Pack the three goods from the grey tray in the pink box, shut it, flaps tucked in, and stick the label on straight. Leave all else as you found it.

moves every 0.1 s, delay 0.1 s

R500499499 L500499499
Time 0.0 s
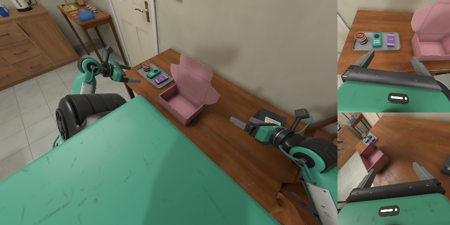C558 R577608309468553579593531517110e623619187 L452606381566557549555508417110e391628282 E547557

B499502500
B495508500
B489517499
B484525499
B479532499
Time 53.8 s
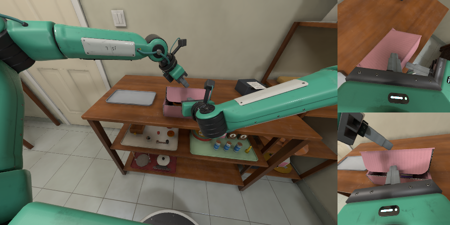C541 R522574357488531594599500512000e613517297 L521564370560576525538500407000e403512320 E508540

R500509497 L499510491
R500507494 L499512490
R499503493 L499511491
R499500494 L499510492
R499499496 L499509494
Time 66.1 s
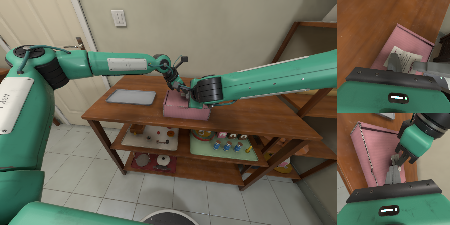C541 R523577367487560579508421561000e613512294 L526581381563576514521500402000e409529331 E508540

hold
hold
R500499499
R500499499
R501494492
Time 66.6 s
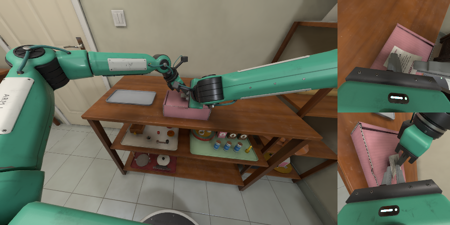C541 R523576366487560579508421561013e613512294 L526582381563576514521500402000e409529331 E508540

R503488484 L500502500
R509485483 L499497499
R515485486e515493482 L499491496
R526485490e523496476 L498491485
R536484494500500500540e531502471 L497497475
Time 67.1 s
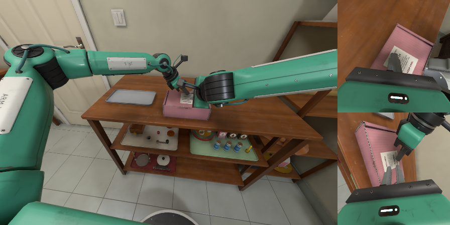C541 R526570360487560579508421561013e618509287 L526580380563577514521500402000e408528330 E508540

R542484496500500500540e535506468 L498505482
R544484497500500500540e534509467 L499510493
R541486497500500500528e530510468 L500507499
R538487497e526511470 L500501499
R530488498e520510476 L499496498
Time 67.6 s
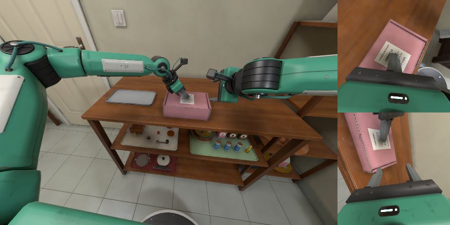C541 R549562358487560579508421561070e636512269 L525582374563576514521500402000e405526329 E508540

R522491498e513507483 L499491495
R511495498 L498491485
L496497476
L496505482e495495496
L498511494e500500500
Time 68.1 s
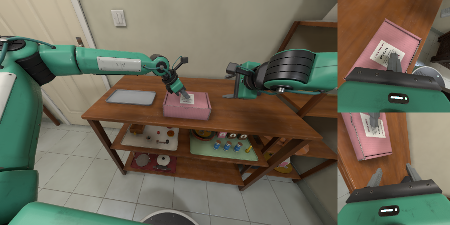C541 R559559357487560579508421561070e642515260 L524579368563577514521500402000e403523327 E508540

L500508499
L500501499
L499490498
L497478498500500500540
L487469499500497500540
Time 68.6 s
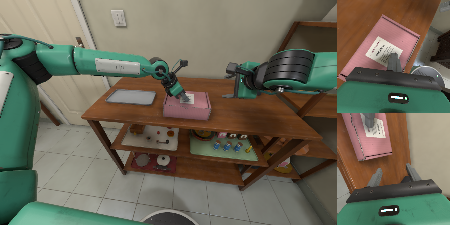C541 R559559357487560579508421561070e642515260 L524580366563577514521500402000e403522326 E508540

L475467499500492500540
L465472499500489500540
L459479498500487500527e470485475
L456482499500486500500e469487473
L455482499500486500500e470491472
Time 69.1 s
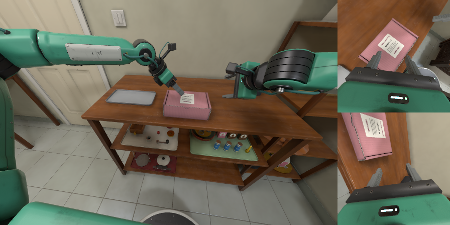C541 R559559357487560579508421561070e642515261 L509566366560576523536500407070e391515316 E508540

L458484499500487500500e473495474
L462485498500488500500e476497477
L469488498500491501500e482498482
L478491499500493501500e488499487
L489495499e495500494
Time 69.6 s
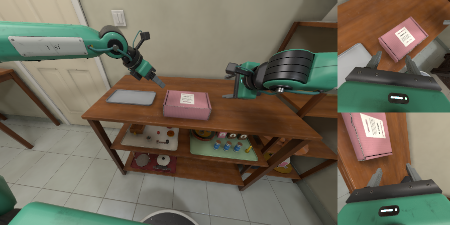C541 R559559357487560579508421561070e642515261 L488558366553576537557500418070e376512302 E508540

L497498499500499500500e499501500
Le501500502
hold
hold
hold
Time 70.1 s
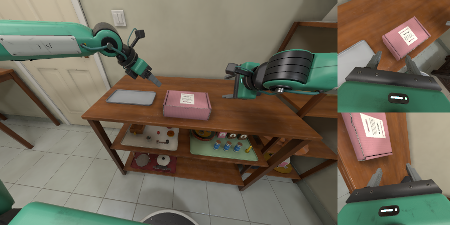C541 R559559357487560579508421561070e642515261 L485557366552576539560500420070e374512300 E508540

hold
hold
hold
hold
hold
